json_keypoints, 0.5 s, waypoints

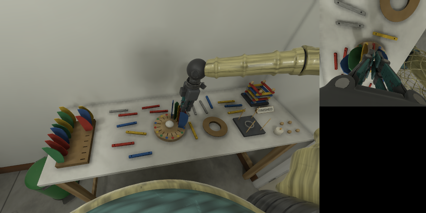R 597 -289 164, 0 9 -100, -100 10 1, 5. Base. Camera 127 -21 729, 66 -18 -73, -26 -97 0
{"arm": {"points": [596.9, -299.3, 283.8, 609.8, -290.1, 164.2, 584.7, -287.6, 164.3]}, "base": [0.0, 0.0, 0.000]}

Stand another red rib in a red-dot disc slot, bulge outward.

{"arm": {"points": [596.4, -298.9, 282.3, 612.8, -290.3, 162.7, 580.9, -287.1, 162.8]}}
